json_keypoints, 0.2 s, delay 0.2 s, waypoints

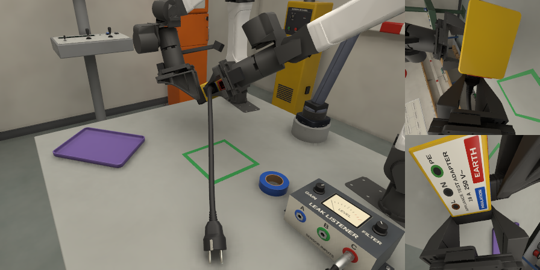R 283 -166 954, -7 45 -89, 48 80 36, 64. L 272 -112 989, 65 -55 -52, -23 51 -83, 25. Camera 578 476 1232, -38 -78 -50, -91 42 2
{"right": {"points": [291.8, -219.4, 1060.5, 262.9, -199.2, 938.3, 303.3, -131.9, 968.9]}, "left": {"points": [193.2, -45.8, 1050.8, 266.5, -100.5, 969.9, 276.7, -123.6, 1007.4]}}

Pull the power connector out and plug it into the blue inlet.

{"right": {"points": [290.2, -219.7, 1059.8, 264.5, -195.1, 939.4, 299.3, -135.8, 966.8]}, "left": {"points": [193.4, -47.4, 1053.9, 262.6, -95.1, 960.7, 279.4, -132.8, 1021.2]}}
